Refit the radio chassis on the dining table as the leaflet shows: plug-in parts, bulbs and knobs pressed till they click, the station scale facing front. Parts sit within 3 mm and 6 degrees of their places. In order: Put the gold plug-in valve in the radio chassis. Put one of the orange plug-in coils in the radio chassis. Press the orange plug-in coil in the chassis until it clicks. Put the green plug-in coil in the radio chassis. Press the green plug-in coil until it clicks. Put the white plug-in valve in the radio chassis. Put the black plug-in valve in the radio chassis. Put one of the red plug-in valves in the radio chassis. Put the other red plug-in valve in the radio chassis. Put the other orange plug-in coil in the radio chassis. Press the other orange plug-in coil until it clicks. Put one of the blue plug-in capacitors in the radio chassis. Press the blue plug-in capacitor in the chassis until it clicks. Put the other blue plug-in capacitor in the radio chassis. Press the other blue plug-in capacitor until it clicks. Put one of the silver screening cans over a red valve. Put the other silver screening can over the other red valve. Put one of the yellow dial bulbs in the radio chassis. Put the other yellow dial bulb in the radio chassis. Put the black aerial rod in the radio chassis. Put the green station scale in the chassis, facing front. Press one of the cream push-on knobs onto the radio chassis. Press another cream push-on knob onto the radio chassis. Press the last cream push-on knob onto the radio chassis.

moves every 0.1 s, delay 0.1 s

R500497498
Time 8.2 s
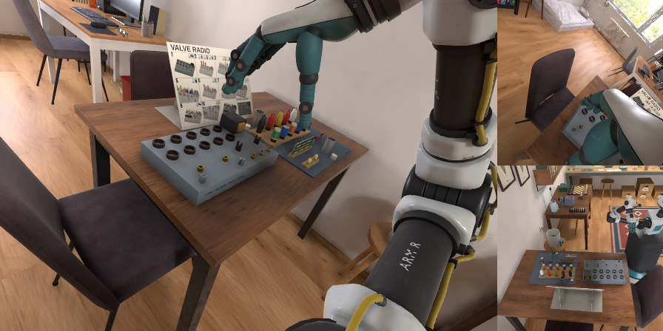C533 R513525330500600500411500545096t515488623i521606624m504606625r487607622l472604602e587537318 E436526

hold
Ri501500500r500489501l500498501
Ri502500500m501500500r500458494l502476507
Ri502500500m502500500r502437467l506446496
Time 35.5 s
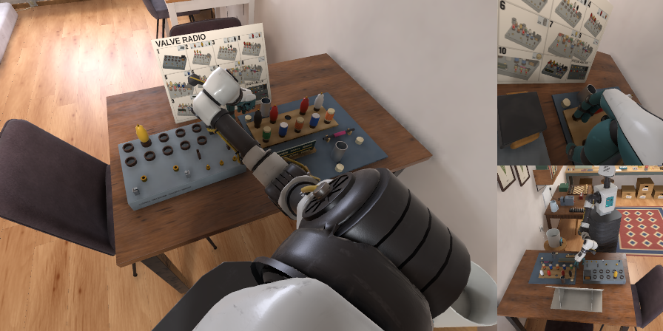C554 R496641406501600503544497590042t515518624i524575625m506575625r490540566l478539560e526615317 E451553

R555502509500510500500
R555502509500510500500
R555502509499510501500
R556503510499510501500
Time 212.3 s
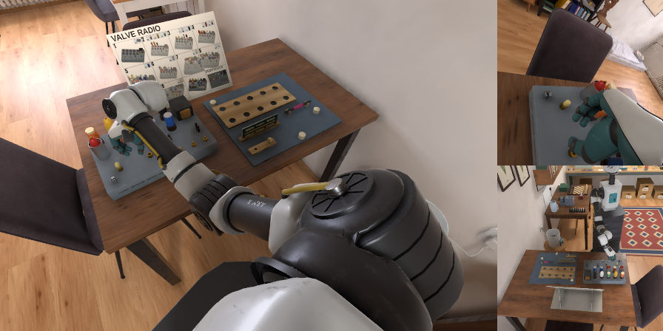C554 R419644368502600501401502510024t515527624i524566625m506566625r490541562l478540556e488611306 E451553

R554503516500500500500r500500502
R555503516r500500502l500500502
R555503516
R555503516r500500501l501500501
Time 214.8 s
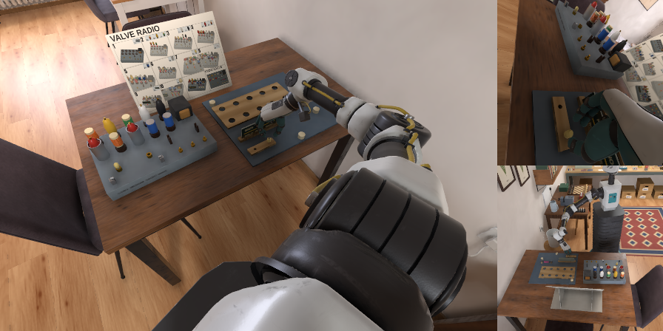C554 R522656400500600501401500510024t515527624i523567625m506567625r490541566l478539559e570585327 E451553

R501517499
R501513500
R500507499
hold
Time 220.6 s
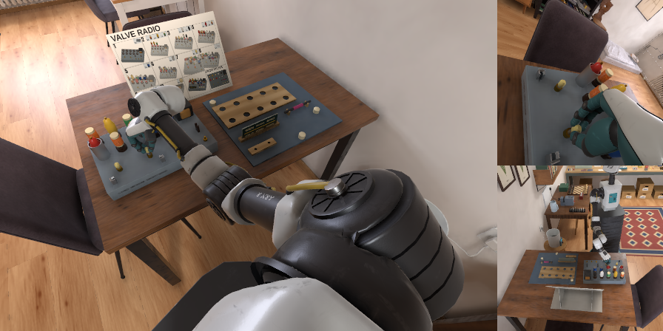C554 R422651376497600501401497510005t516537624i524557625m506558625r490544556l478542551e494611312 E451553

R500500499
hold
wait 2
R501503498t503521492i497489496m499490495
R501508498t503524490i497488495m499488494
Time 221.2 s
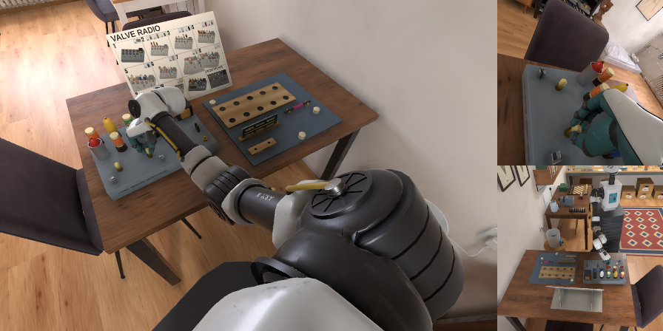C554 R422652376497600501401497510005t516537624i524557625m506558625r490544556l478542551e494611311 E451553

R501512498t503524490i497487495
R502514497t503524490
R502514497
Rt502525489
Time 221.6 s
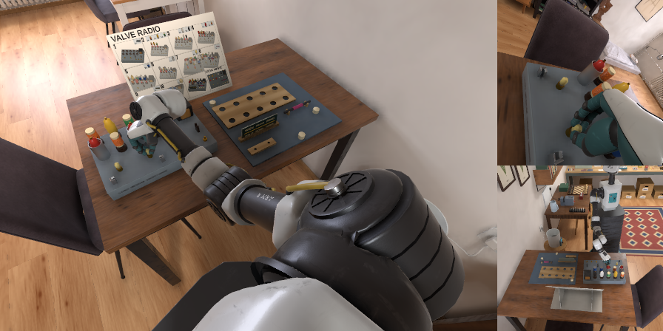C554 R421654377496600502401496510003t516538624i524556625m506557624r490544556l478542551e493611312 E451553

hold
hold
R501507498
R500502499
R499498499
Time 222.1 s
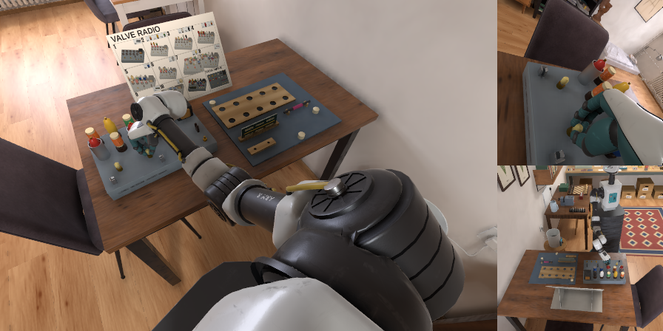C554 R421654377495600502401495510003t516538624i524556625m506556624r490544556l478542551e493611312 E451553

R499495499
R499495499
R499495499
hold
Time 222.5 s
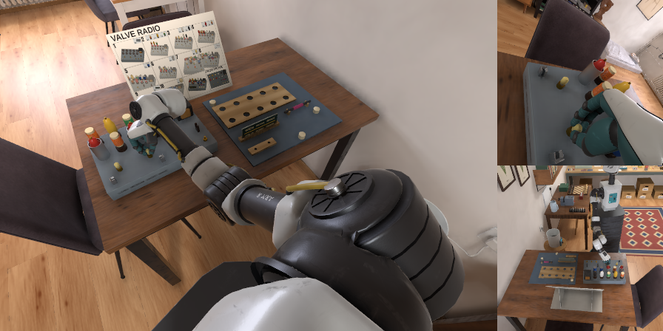C554 R422654376497600501401497510003t516538624i524557625m506557624r490544556l478542551e494611311 E451553

hold
Rt501513495i499493497m500494497
R500494499t500500499i500499500m500499500
R502483500t500498500i500502500m500502500
R506471502501502500500t500497500i500504500m500504500
R516470506501504500500t500490500i500510499m500511499r500499502l500499501
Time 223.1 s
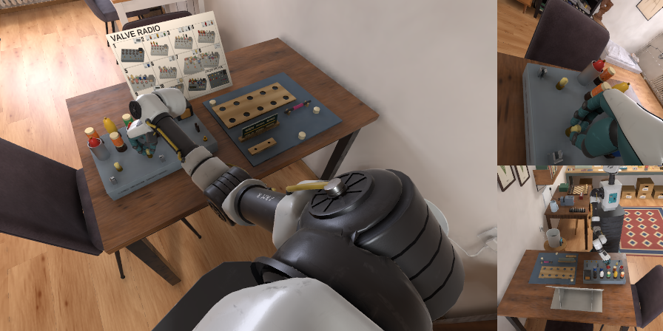C554 R422652376497600501401496510007t516536624i525558626m506558625r490544556l478542551e494611311 E451553

R527481510500507500500i499510500m500509501r500496504l500500503
R539491516499510500500t499492501r500499504l500499503
R546497520499513499500r500498504l501498506
R550500522499514499500m501501500r500500506
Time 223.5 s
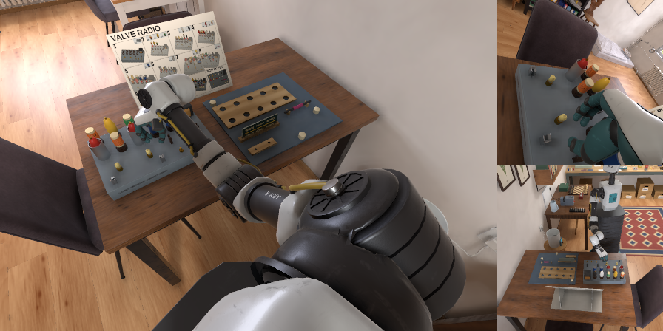C554 R431643381496600502402496519026t516527624i524568625m506568625r490541559l478541553e502613314 E451553

R550500522499514500500l500500503
R551501522500514500500l500500502
R551501522500513499500r500500502
R550500522500513499500
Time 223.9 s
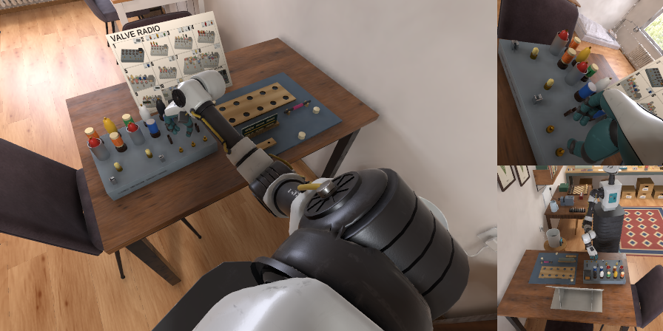C554 R451644390497600502407497538028t515525625i523569625m506568625r490541565l478540558e520614318 E451553

R550499522500514500500
R549500521500514500500
R547500520500513500500
R539500517500510500500
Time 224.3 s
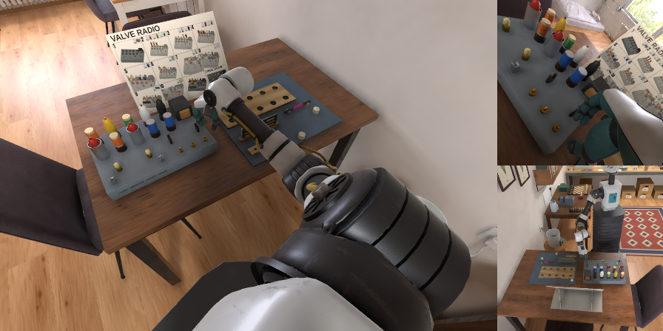C554 R469645398498600502415497553028t515525625i523569625m507568625r490540566l478539559e538611321 E451553

R529499512500508499500
R516499507
R506498502500502500500
hold
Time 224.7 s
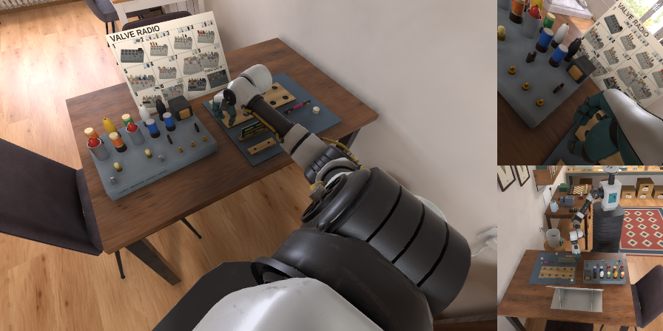C554 R483645405499600502423498564028t515525625i523569625m507568625r490540566l478539559e547606323 E451553

R500498498500500500500
hold
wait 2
B499497501
B496491502
